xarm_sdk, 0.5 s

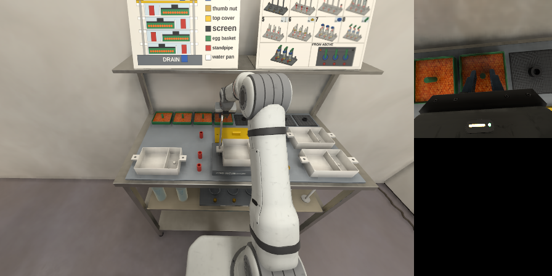R 771 72 42, 49 1 -87, 1 -100 -1, 30. Base. Head 1 43. Camera 7 152 572, 73 2 -68, 2 -100 0
arm.set_servo_cartesian([770.7, 71.8, 41.6, -179.6, -29.4, 0.4])
arm.set_gripper_position(231)
base.move(0.0, 0.0, 0.0)
head.move(1.4, 43.1)

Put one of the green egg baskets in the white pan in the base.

arm.set_servo_cartesian([770.3, 71.8, 42.1, -179.6, -29.4, 0.4])
arm.set_gripper_position(0)
